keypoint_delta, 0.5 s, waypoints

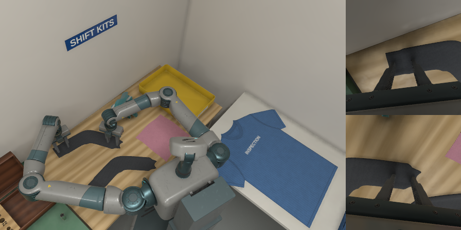R -201 1431 832, 0 100 0, 96 0 -28, 48. L -484 1432 773, 1 100 0, 77 -1 64, 48. Base. Camera 2253, 9 80 59, 99 -11 0

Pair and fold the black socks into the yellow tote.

R501509500518500493480500506 L501510499466500474530499526 B500500500
